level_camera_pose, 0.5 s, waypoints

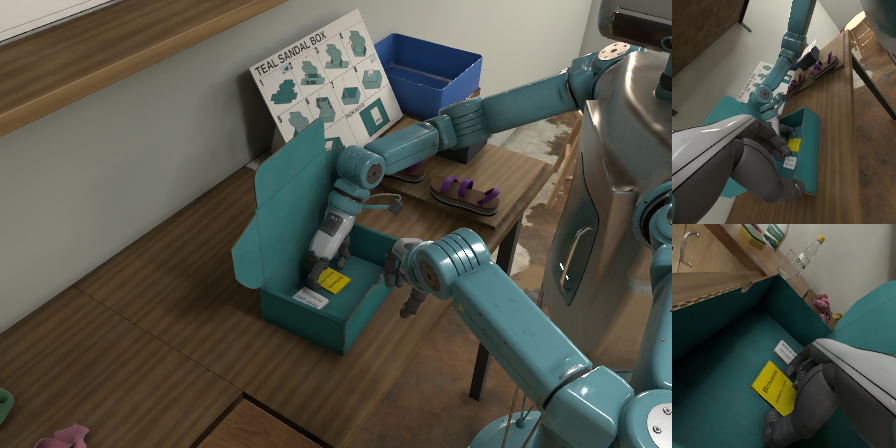R -20 845 892, -5 100 2, -61 -2 -79, 36, tips 15 11 113, 16 80 116, 6 43 73. L 94 681 681, -19 98 11, 17 15 -97, 40, tips 15 -19 125, 21 -74 126, 4 -74 125. Base. Camera 853, 0 62 78, 100 1 0
R495711473495600502439498421036t500500500i500500500m500500500 L523670420481598511517515403040t500500500i500500500m500500500 B500500500

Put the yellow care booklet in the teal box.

R495711473497600503439501421041t500500501i499512502m500500501 L523670420480597511517514402040t500499499i500500499
